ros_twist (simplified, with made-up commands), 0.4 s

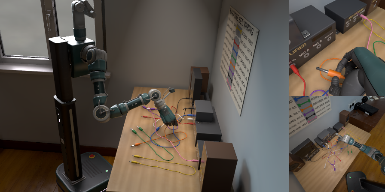R 319 -598 858, 54 1 -84, -31 -93 -21, 2, tips 19 34 106, 19 57 108, 7 45 63, -10 43 56, -22 42 51. Base. Camera -750 -1524 1767, 59 66 -46, 76 -65 2

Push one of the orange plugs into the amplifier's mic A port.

twist: {linear: {x: 0.101, y: -0.042, z: -0.080}, angular: {x: 0.07, y: -0.04, z: -0.96}}
gripper: {position: 0.000}
thumb: {thumb_x: -0.003, thumb_y: -0.019, thumb_z: 0.015}
index: {index_x: -0.004, index_y: 0.018, index_z: 0.015}
middle: {middle_x: 0.000, middle_y: 0.000, middle_z: 0.000}
ring: {ring_x: -0.002, ring_y: 0.000, ring_z: -0.003}
little: {little_x: 0.000, little_y: 0.000, little_z: 0.000}
cmd_vel: {linear: {x: 0.000, y: 0.000}, angular: {z: 0.000}}
